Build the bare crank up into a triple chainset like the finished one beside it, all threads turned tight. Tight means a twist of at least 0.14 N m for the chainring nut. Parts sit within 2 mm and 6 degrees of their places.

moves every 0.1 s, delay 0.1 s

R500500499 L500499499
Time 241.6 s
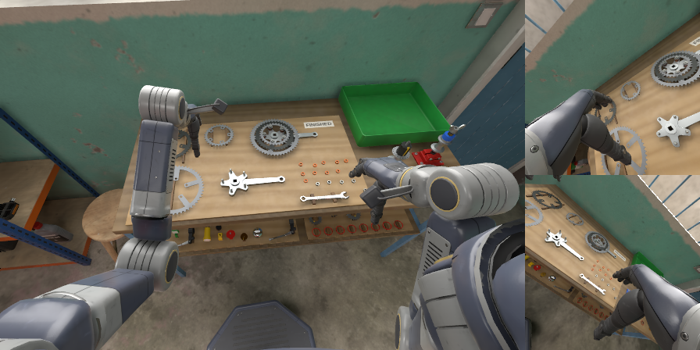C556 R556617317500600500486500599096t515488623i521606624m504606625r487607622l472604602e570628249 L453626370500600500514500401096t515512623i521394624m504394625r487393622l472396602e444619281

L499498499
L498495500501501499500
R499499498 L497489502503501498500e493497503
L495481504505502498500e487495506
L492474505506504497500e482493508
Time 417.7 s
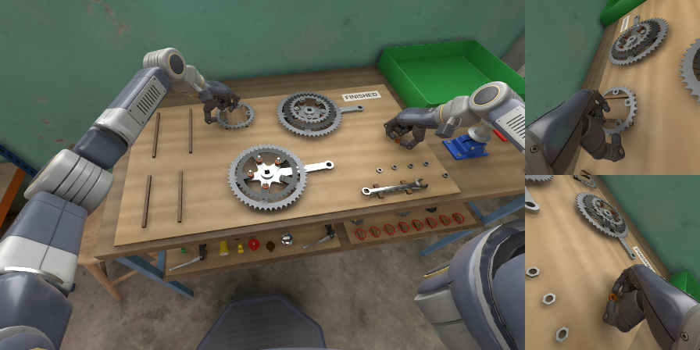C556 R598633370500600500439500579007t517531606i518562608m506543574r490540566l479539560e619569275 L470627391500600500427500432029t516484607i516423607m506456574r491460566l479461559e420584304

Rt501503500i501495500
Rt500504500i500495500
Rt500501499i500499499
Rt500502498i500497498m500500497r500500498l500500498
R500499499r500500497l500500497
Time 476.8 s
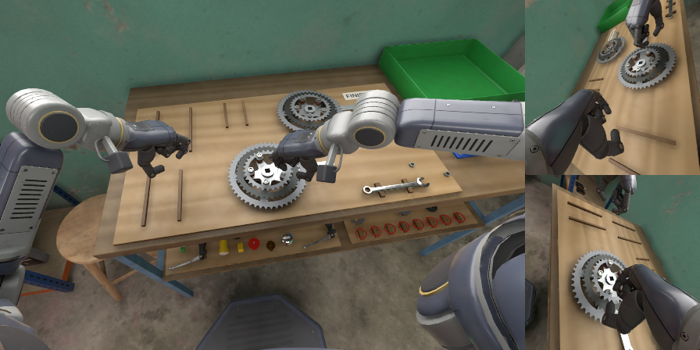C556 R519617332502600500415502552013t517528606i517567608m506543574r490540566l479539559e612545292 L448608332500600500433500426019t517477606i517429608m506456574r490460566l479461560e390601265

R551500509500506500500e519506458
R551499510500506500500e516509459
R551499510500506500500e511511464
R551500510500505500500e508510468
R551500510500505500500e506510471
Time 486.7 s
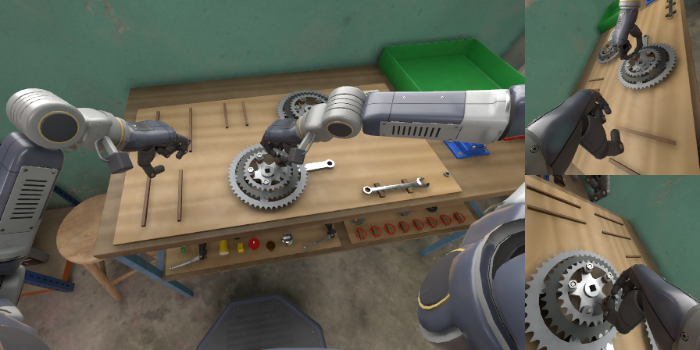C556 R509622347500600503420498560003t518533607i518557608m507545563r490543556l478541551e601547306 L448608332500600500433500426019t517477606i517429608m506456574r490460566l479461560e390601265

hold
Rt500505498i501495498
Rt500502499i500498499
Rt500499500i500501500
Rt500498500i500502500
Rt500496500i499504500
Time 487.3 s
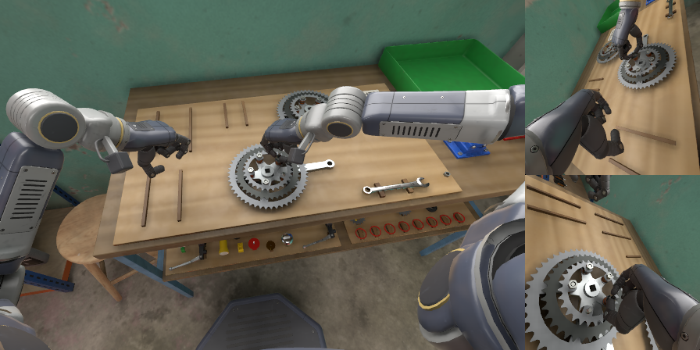C556 R509622347500600503420498560004t518533607i518557608m507545563r490543556l478541551e601547306 L448608332500600500433500426019t517477606i517429608m506456574r490460566l479461560e390601265

Rt500493500i499509500m500499503r500498502l500499501
Rt499496500m500498507r500499504l500499503
Rm500498507r501497505l501497504
Rm500499507r500499506l501499506
R500499499m500500505l500500504
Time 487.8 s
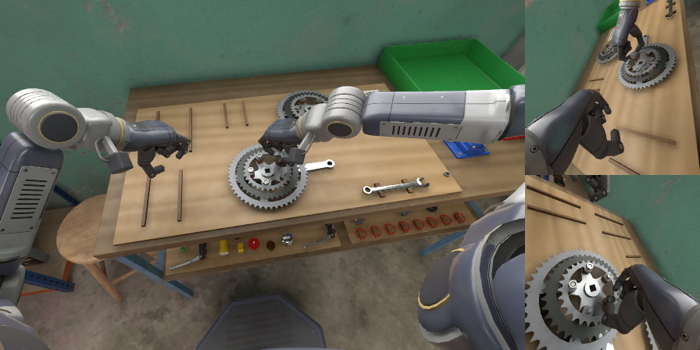C556 R509622347500600503420498560013t518527607i517566608m507543569r490540560l478539554e601547306 L448608332500600500433500426019t517477606i517429608m506456574r490460566l479461560e390601265

R500497499r500500504l501500503
R500494499l500500502
R502491499m500500501r500500502e501493498
R508490499500503500500l500500502e504491494
R515491498500506501500r500500501e510492488
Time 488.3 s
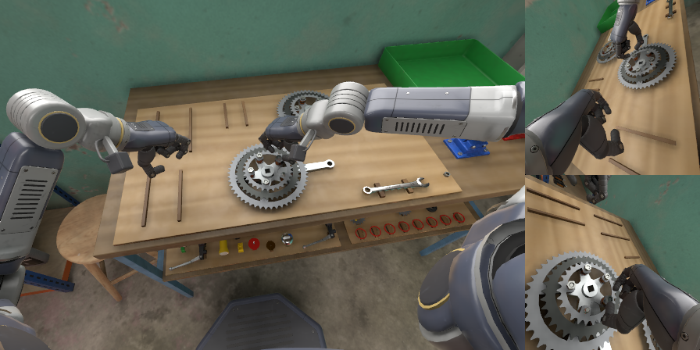C556 R510619347500600503421498561013t517527607i517566608m507543574r490540565l478539559e602546305 L448608332500600500433500426019t517477606i517429608m506456574r490460566l479461560e390601265

R525493497500508501500e515493481
R535495497500510500500e520494474
R544498496500513500500e522493467
R549499496499515500500
R551500495499516499500
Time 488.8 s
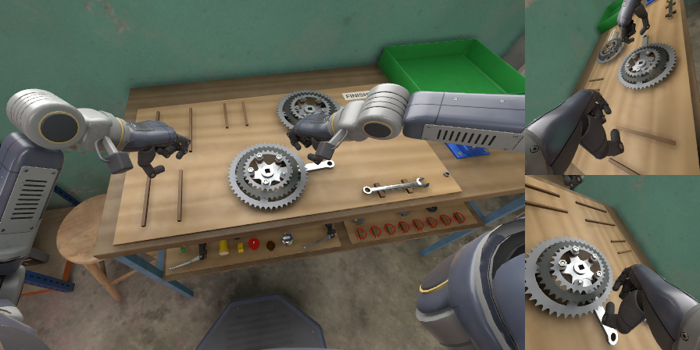C556 R528617346499600503434497575013t517527607i517566608m507543574r490540566l478539560e611541292 L448608332500600500433500426019t517477606i517429608m506456574r490460566l479461560e390601265

R551500495500516499500
R551499496500515500500e513493460
R551499496499515500500e510491461
R551500496499515500500e507494463
R551500496499515500500e505495465
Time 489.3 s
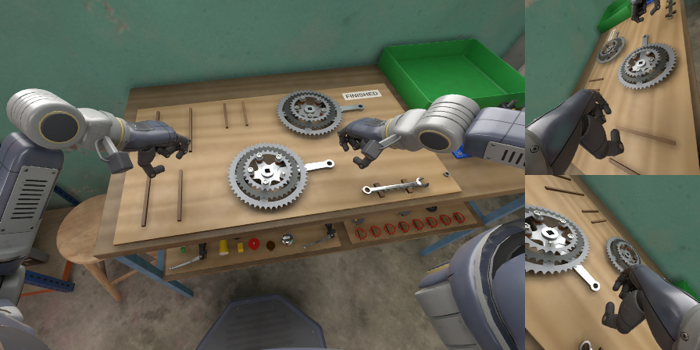C556 R557617344500600502460498591013t517527607i517566608m507543574r490540566l478539560e619538269 L448608333500600500433500426019t517477606i517429608m506456574r490460566l479461560e390601265

R552499496500516499500e505503465
R551499496500516499500e503504469
R551500496499515500500e501501473
R551500496499515500500e500499475
R551499496500516500500e498498480
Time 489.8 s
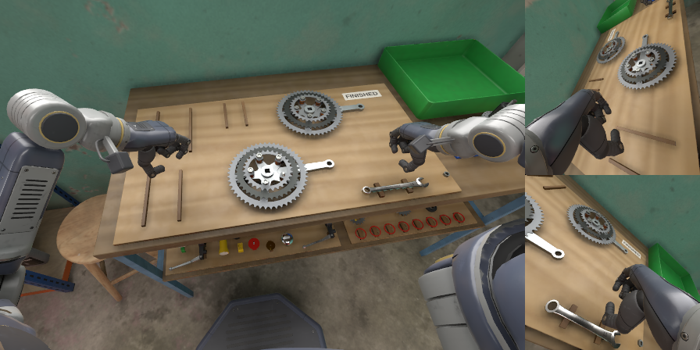C555 R585617342500600501488499599013t517527607i517566608m507543574r490540566l478539560e621539251 L448609333500600500433500426019t517477606i517429608m506456574r490460566l479461560e390601265

R551499496500516500500e498499483
R551500496500515500500e499502485
R549503495500515500500e499503490
R542508496500513500500e500505496
R533514497500511500500
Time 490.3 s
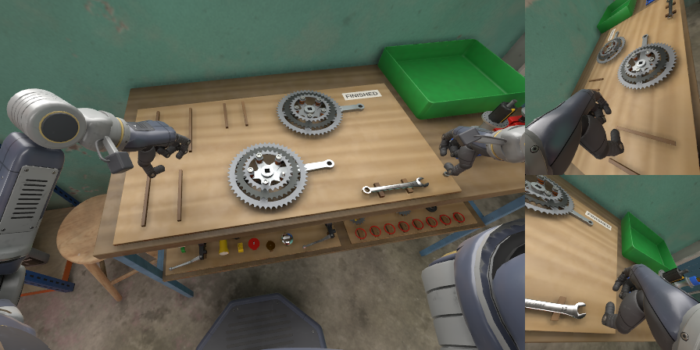C555 R613618340500600500517500598013t517527607i517566608m507543574r490540566l478539560e620539241 L448608333500600500433500426019t517477606i517429608m506456574r490460566l479461560e390601265

R520516498500509499500
R510515499500506499500
R503510499500504500500
R500505499
R499502499
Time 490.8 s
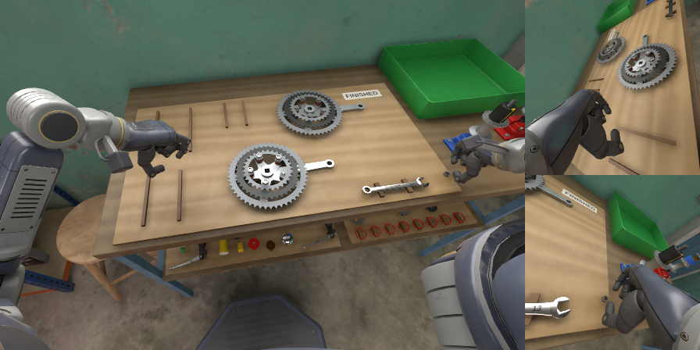C556 R621625339499600500530500595013t517527607i517566608m507543574r490540566l478539560e621543241 L448608333500600500433500426019t517477606i517429608m506456574r490460566l479461560e390601265

R500500499500500499500
hold
R499499499
hold
hold
R497504501
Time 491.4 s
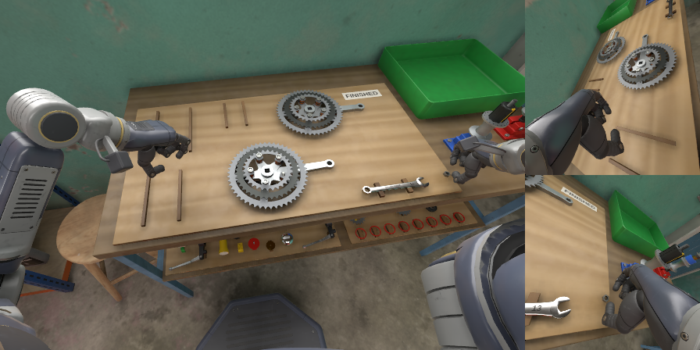C556 R621626339500600500530500595013t517527607i517566608m507543574r490540566l478539560e621544242 L448608333500600500433500426019t517477606i517429608m506456574r490460566l479461560e390601265

R494509503
R496510502
R498508500
R500506499e501503502
R500504498e500499504
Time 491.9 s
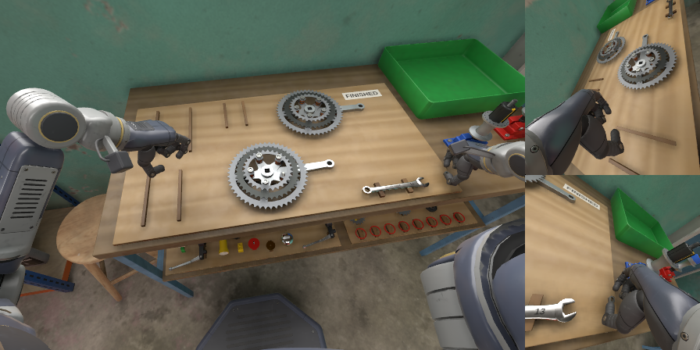C556 R620630340500600500530500595013t517527607i517566608m507543574r490540566l478539560e622547243 L448608333500600500433500426019t517477606i517429608m506456574r490460566l479461560e390601265

Re500500502
R499500499
hold
hold
Rt500505500i500495500
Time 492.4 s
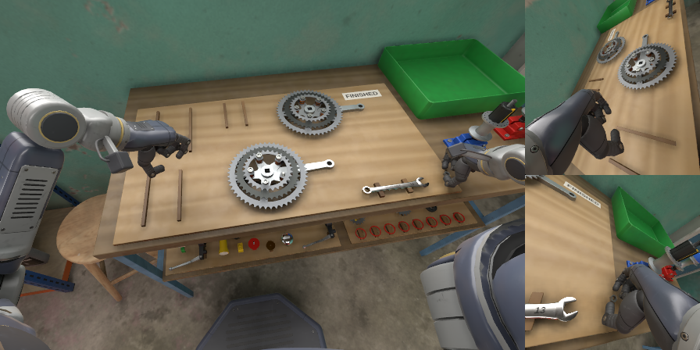C556 R620632340500600500530500595013t517527607i517566608m507543574r490540566l478539560e622547244 L448608333500600500433500426019t517477606i517429608m506456574r490460566l479461560e390601265

hold
Ri501495500
Ri501495500
Rt500501500i501495500
Rt500502500i500495500
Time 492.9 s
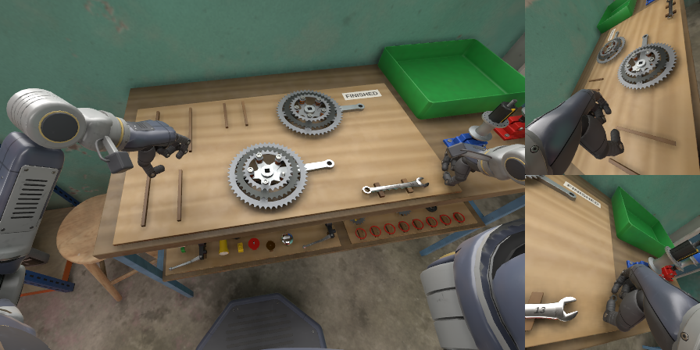C556 R620632340500600500530500595004t517532607i518560608m507543574r490540566l478539560e622547244 L448608333500600500433500426019t517477606i517429608m506456574r490460566l479461560e390601265

Rt500503500i500495500
Rt500504499i500495499
Rt500501498i500498498l500500499
Rt501503497i501496497m500500498r500500498l501500497
Rt501505496i501495496m500500497r500500497
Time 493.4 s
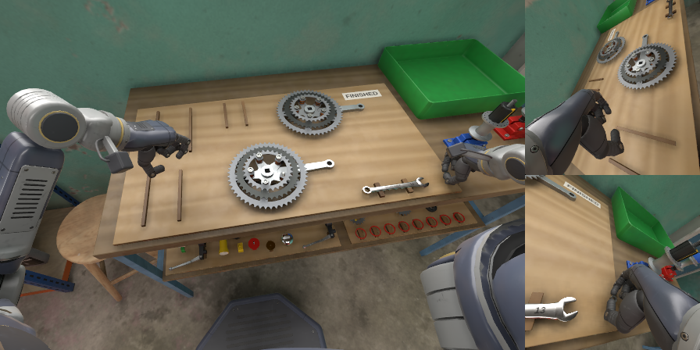C555 R620631340500600500530500595002t517533607i518557608m507543574r490540566l478539560e622547244 L448608333500600500433500426019t517477606i517429608m506456574r490460566l479461560e390601265

R499497499m500500497
R499495499t500505498i501494497m500500497r500500497l501500497
R500493499t500502499i501495498m500500497r500500497
R500490499m500500497
R499486499500498500500m500500497r500501498l500501498
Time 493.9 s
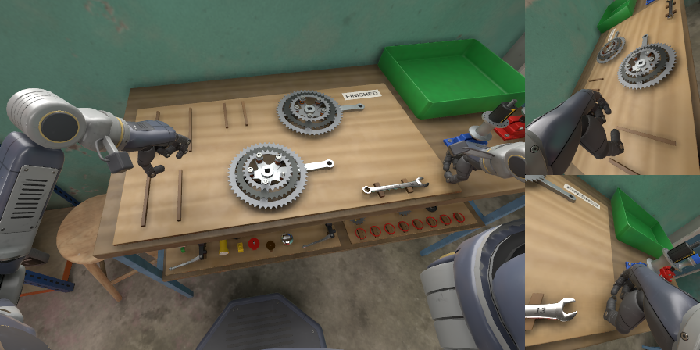C556 R620630340500600500530500595002t518533607i518557608m507543569r490540561l479539555e622546243 L448608333500600500433500426019t517477606i517429608m506456574r490460566l479461560e390601265

R497483499500496500500m500501498
R490478499500493500500
R481474498500491500500e496484496
R467478497500488500500e497488498
R454486497500486501500e499496501
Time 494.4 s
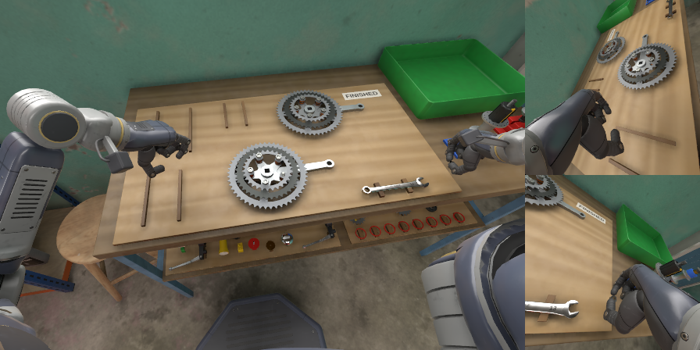C556 R614619340500600500518500598002t518533607i519557609m507544567r490541560l479540554e620540241 L448608333500600500433500426019t517477606i517429608m506456574r490460566l479461560e390601265

R448493497500485501500
R447498497500484500500
R446499496500484500500
R446499496500485500500e502500519
R447500496500485500500e501499524
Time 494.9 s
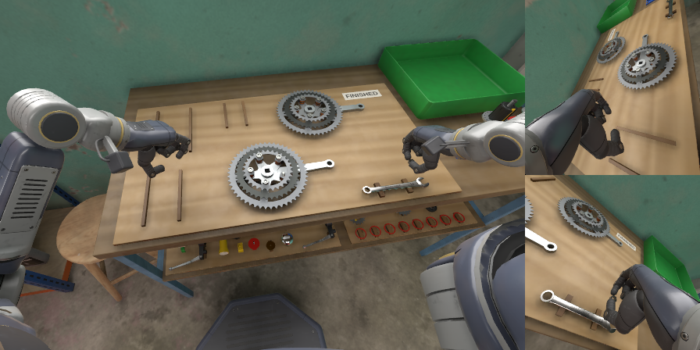C556 R585616338500600500489500599002t518533607i519557609m507544567r490541560l479540554e621539245 L448608333500600500433500426019t517477606i517429608m506456574r490460566l479461560e390601265

R447500496500485501500e501501527
R446499497500485501500e500504532
R446499497500484500500
R447500496500484500500
R447500496500485501500
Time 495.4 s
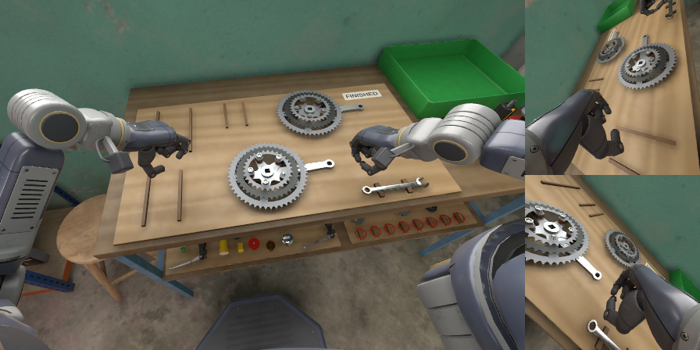C556 R556616337501600500460501592002t518533607i519557609m507544567r490541560l479540554e621540261 L448609333500600500433500426019t517477606i517429608m506456574r490460566l479461560e390601265

R446499496500485501500
R447499496501485500500
R447499497501485500500
R449500497500485500500e476506548
R457501497500488500500e479503539
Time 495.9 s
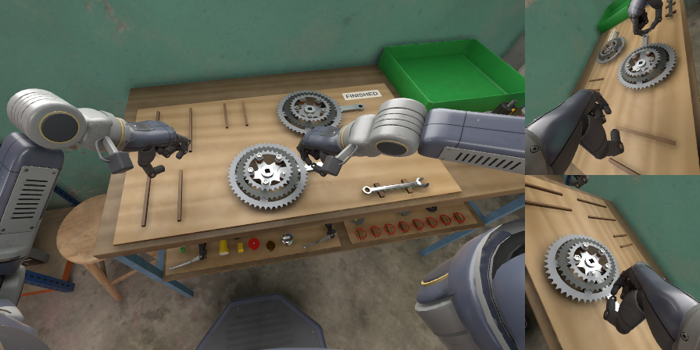C556 R526616336500600500436500576002t518533607i519557609m507544567r490541560l479540554e616546285 L448609333500600500433500426019t517477606i517429608m506456574r490460566l479461560e390601265

R467502497500491501500e482504528
R480502497500494501500t499502498r499501500
R490502498500496500500t499502499
R496501499
Ri501495497
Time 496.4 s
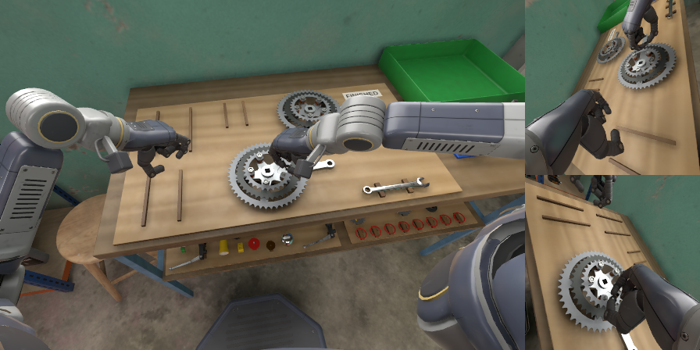C556 R513617335501600500426501567002t518533607i519557609m507544567r490541560l479540554e607547299 L448608332500600500433500426019t517477606i517429608m506456574r490460566l479461560e390601265

hold
hold
hold
hold
hold
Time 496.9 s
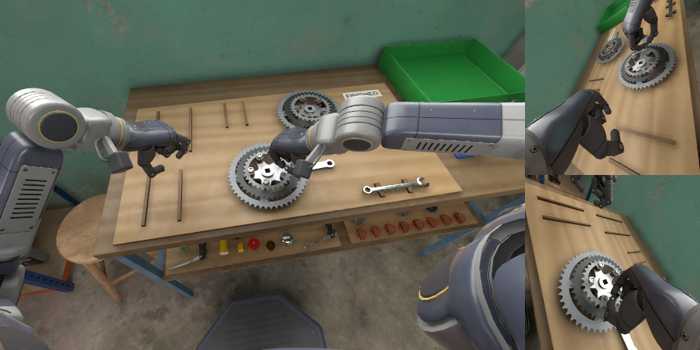C556 R513617335500600500426501567003t517533607i519556608m507544567r490541560l479540554e607547299 L448608333500600500433500426019t517477606i517429608m506456574r490460566l479461560e390601265

hold
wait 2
R498502499497500496500
R496505500494500491500
R495506500493500489500
R495506499493500490500
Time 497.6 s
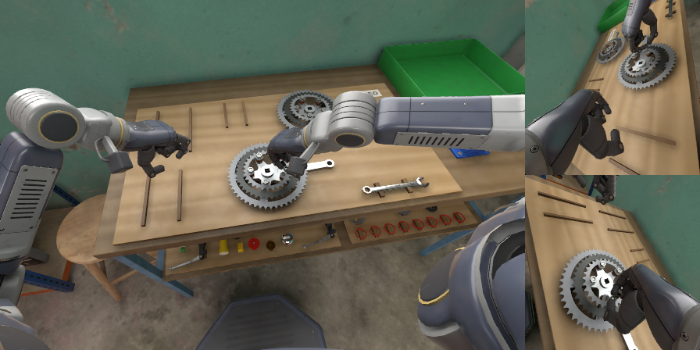C556 R512619335507600495426508567003t517533607i519556608m507544567r490541560l479540554e603545304 L448608333500600500433500426019t517477606i517429608m506456574r490460566l479461560e390601265

R497504499495500494500
R499503498
R501502498
R500502499
R500502499
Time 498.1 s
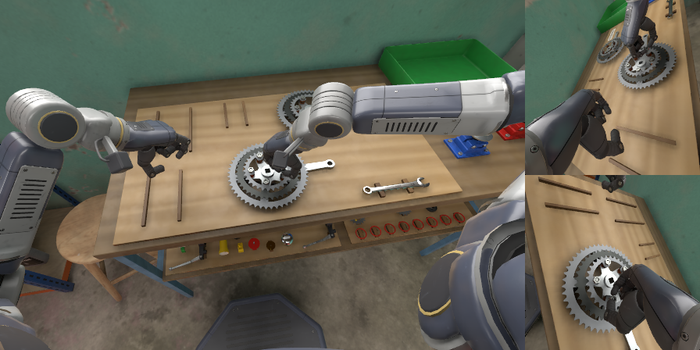C556 R512621335516598488427520566003t517533607i519556608m507544567r490541560l479540554e597544309 L448608332500600500433500426019t517477606i517429608m506456574r490460566l479461560e390601265

R500501499
R500501499
hold
hold
hold
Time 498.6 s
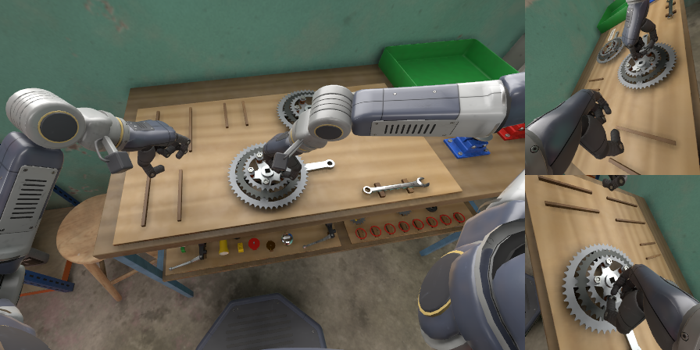C556 R512622335516598488427520566003t517533607i519556608m507544567r490541560l479540554e597545309 L448608332500600500433500426019t517477606i517429608m506456574r490460566l479461560e390601265

Rt500502499i500498499
Rt500501500i500499500
Rt500498500i500502500
Rt500497500i500503500
Rt500495500i499506500
Rt500497500i499507500m500499504r500500502l500500502
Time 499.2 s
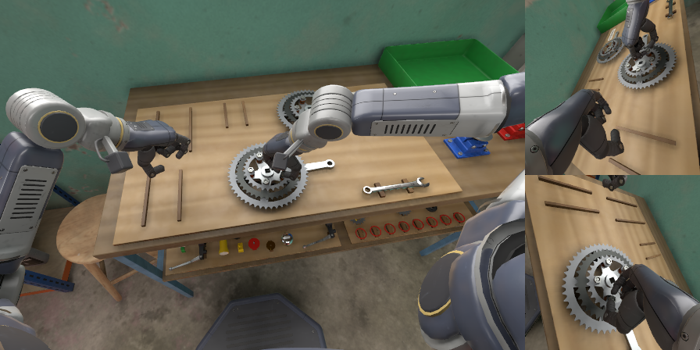C556 R512622335516598488427520566006t517531607i519558608m507544567r490541560l479540554e597545309 L448608332500600500433500426019t517477606i517429608m506456574r490460566l479461560e390601265

Rt500499499m500499505l500500503
Rm499500506
Rr500500502l500500503
Rm500500503r500500502
R500499499r500500502
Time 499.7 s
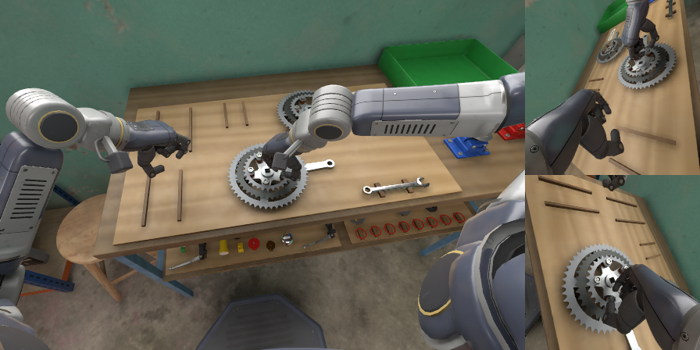C556 R512622335516598488427520566010t517529607i518565608m506544573r490541563l478540557e597545309 L448608332500600500433500426019t517477606i517429608m506456574r490460566l479461560e390601265

R500498499m500500501r500500502l500500501
R500496499
R501493499
R502492500501499502500r500499501l501499501
R505491501502496504500e511499490
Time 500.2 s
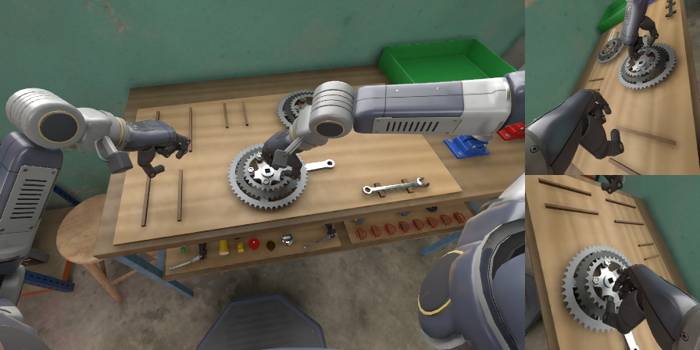C556 R512620335516598488427520566010t517529607i518565608m506544574r490541565l478540559e597544309 L448608332500600500433500426019t517477606i517429608m506456574r490460566l479461560e390601265

R510492502503493506500r500499501e519503483
R515494505504491509500e526510475
R520496507505489512500
R525497510506487515500
R528498511505486516500
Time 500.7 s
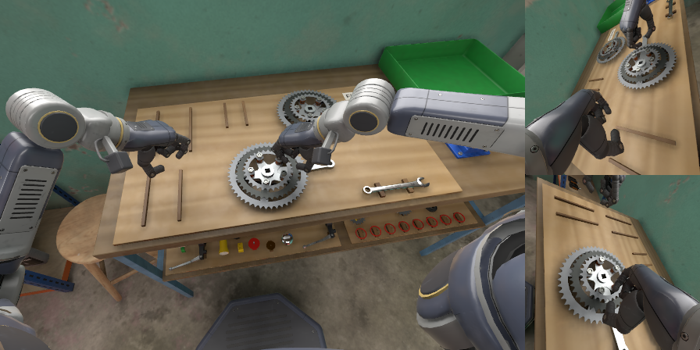C556 R519617338500600497416502554010t517529607i518565608m506544574r490540566l479539559e609548297 L448608332500600500433500426019t517477606i517429608m506456574r490460566l479461560e390601265

R529500512505485516500
R526501511504485515500
R521501509503487513500
R515501507502490510500
R511501505501493507500e496516497
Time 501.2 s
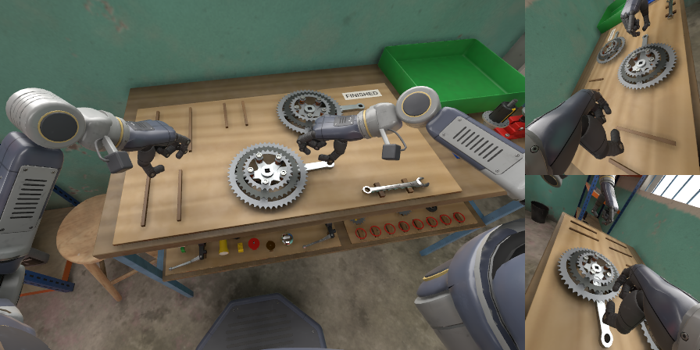C556 R531617345472596500409473531010t517529607i518565608m506544574r490540566l479539559e617575278 L448608333500600500433500426019t517477606i517429608m506456574r490460566l479461560e390601265

R507500503501496505500e497508500
R504500501501498503500
R501500499500499501500
R501500499
hold
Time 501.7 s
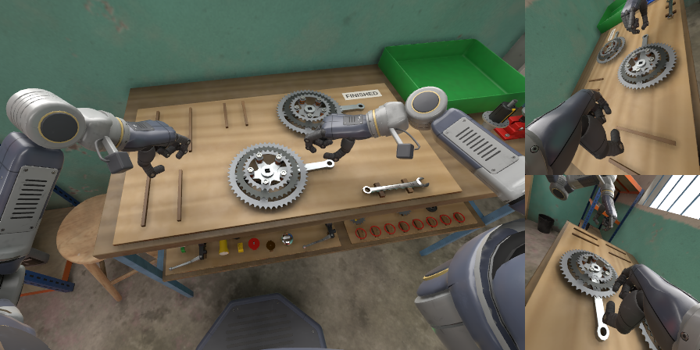C556 R534617346465594499409467525010t517529607i518565608m506544574r490540566l479539559e615581277 L448608333500600500433500426019t517477606i517429608m506456574r490460566l479461560e390601265

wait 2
Rt504502501i499503501m500500501
Rt525514502i498520508m499502517r500499505l500500501
Rt542532495i499549507m498527545r498509535l500499513
Rt544548482i506566494m497579545r494551554l493521540
Rt524556470i510557482m499600517r493595533l483563538
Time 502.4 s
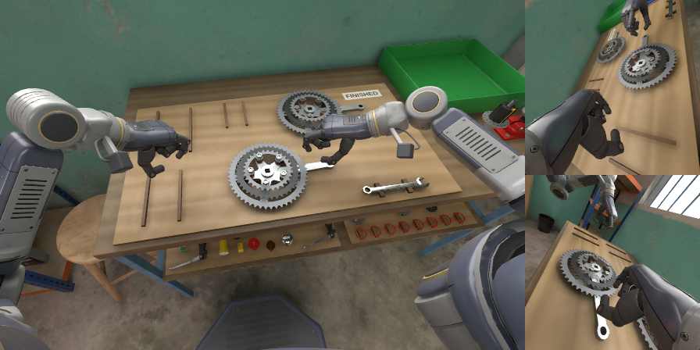C556 R534617346466594499409467525010t540540609i515585617m505546593r490539575l479538562e615581277 L448608333500600500433500426019t517477606i517429608m506456574r490460566l479461560e390601265

Rt500547470m500585483r492596498l480579515
Rt490530479i506512489r498560477l485564489
Rt494511490i501500500m501512489l495527485
Rt497494505i494478518m500483512r501496503
Rt493477513i491445530m499428519r503455521l503481511
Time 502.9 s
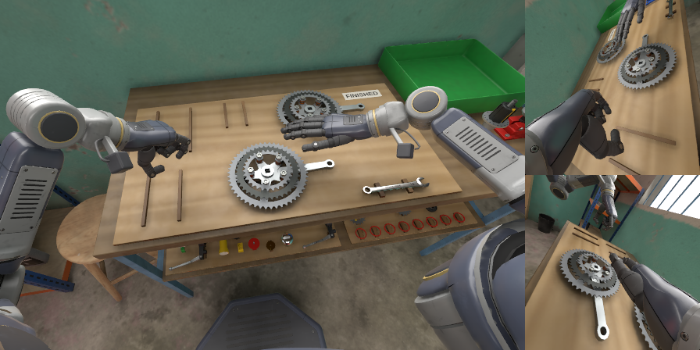C556 R534617346466594499409467525030t561602574i526642599m504652603r482643599l459619590e615581277 L448608333500600500433500426019t517477606i517429608m506456574r490460566l479461560e390601265

Rt481464514i492419523m501398487r506411505l511440510
Rt469456503i497426508m502415457r507410466l517423482
Rt471464494i500456498m503460453r505442450l514442461
Rt480477495i501483497l510477461
Rt490491496
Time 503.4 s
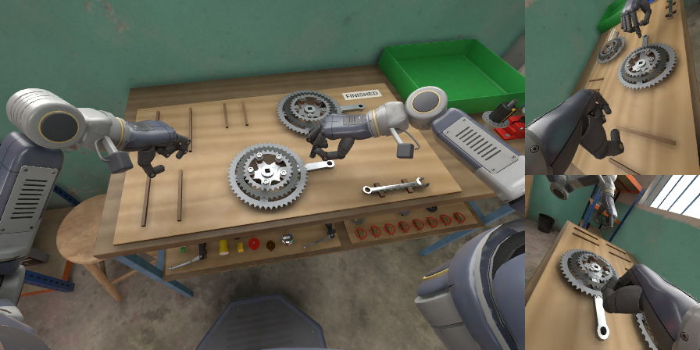C556 R534617346466594499409467525000t533557585i517553626m506544582r489543582l474541579e615581277 L448608333500600500433500426019t517477606i517429608m506456574r490460566l479461560e390601265

Rt496497499i501496499m500500497r500499494l501500494
R500503499t498498499i500498500r500500496
R500510500t498498499m500500499
R500514500t498498499i500498499
R500515500
